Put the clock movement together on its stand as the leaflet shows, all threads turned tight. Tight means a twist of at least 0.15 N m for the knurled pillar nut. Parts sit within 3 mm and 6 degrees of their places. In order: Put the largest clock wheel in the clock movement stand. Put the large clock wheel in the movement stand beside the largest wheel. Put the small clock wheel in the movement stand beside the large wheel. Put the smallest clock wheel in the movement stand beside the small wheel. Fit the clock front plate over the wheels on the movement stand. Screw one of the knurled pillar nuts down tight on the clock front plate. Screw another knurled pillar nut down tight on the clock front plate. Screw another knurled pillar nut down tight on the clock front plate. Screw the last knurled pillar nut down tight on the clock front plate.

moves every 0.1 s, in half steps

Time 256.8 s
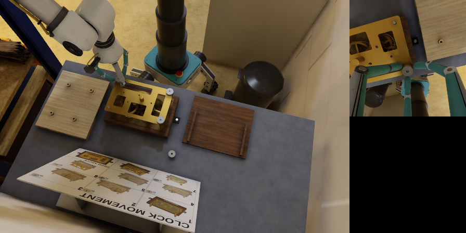C568 R453697364500600501441500581030t500479699i519511700m481510700e395558380

R501498503500358500500
R503498503500360500500e510490491
R501498503500360500500
R503498503500360500500
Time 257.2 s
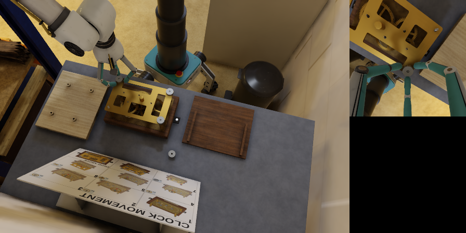C568 R453697364500600501401500511030t500479699i519511700m481510700e397557378

R501498503500358500500e507494494
R501498503500358500500
R501498503500358500500
R501498503500360500500
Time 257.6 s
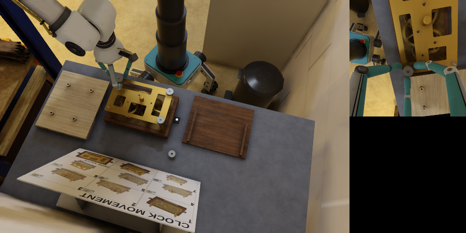C568 R453697364500600500425500434030t500479699i519511700m481510700e399555377

R503498503500360500500
R503498503500360500500e509492493
R503498503500360500500t500502501i497498500m503499500
R501500503500360500500t500504501i495497500m505498500
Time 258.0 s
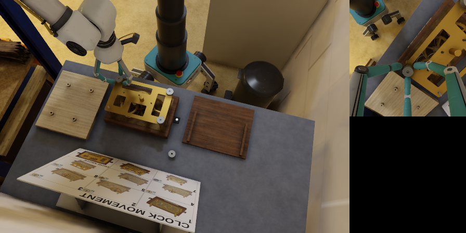C568 R453697364499600500498500400029t500479699i519511700m481510700e401553376

R501498503500366500500t500505500
R501498503500404500500t500506500i495497500m505497500
Rt500502500i495497500m501500500
Rt500502499i497498499m504498499
